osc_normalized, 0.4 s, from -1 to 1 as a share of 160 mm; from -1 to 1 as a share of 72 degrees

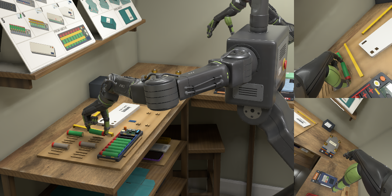R 267 -380 267, 0 0 -100, 100 0 0, 96, tips 15 -12 123, 21 106 124, 4 106 125, -13 107 122, -28 104 102. L 522 325 47, 0 0 -100, -100 5 0, 39, tips 15 -10 124, 16 -85 125, 7 -43 68, -10 -40 61, -21 -39 55. Base. Camera -307 1585 721, 41 -84 -35, -90 -43 -3

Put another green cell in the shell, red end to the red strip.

[-0.002, 0.001, 0.001, 0.000, 0.000, 0.000, -1.00, 0.000, 0.000, 0.000, 0.000, 0.000, 0.000, 0.000, 0.000, 0.000, 0.000, 0.000, 0.000, 0.000, 0.000, 0.000, -0.126, -0.026, 0.051, 0.002, 0.015, -0.441, 0.49, 0.000, 0.000, 0.000, 0.000, 0.000, 0.000, 0.000, 0.000, -0.016, 0.001, -0.005, -0.019, -0.002, -0.008, -0.014, 0.000, 0.000, 0.000]
